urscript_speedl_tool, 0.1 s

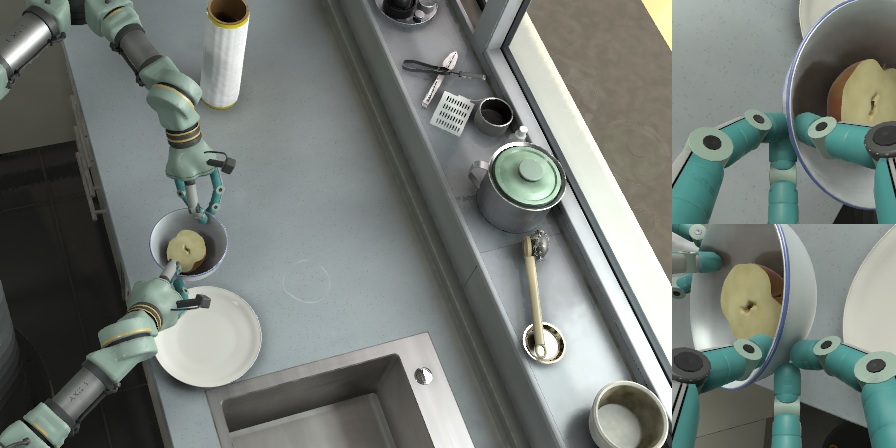R -23 1623 795, 25 58 78, -18 82 -55, 9, tips 0 -14 147, 9 8 145, -8 8 145. L 21 1618 928, 28 83 -48, -12 -47 -88, 0, tips 0 14 144, 6 1 145, -3 -2 145. Camera 1738, 14 86 49, 99 -16 0

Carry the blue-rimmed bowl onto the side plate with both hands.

speedl(in_tool([0.118, 0.087, -0.122, 0.05, -0.09, 0.01]), a=5) # right
rq_move(255) # right
set_thumb([0.000, 0.000, 0.000]) # right
set_index([0.000, 0.000, 0.000]) # right
set_middle([0.000, 0.000, 0.000]) # right
speedl(in_tool([0.052, 0.150, 0.103, -0.04, 0.07, -0.05]), a=5) # left
rq_move(210) # left
set_thumb([0.000, 0.000, 0.000]) # left
set_index([0.000, 0.000, 0.000]) # left
set_middle([0.000, 0.000, 0.000]) # left
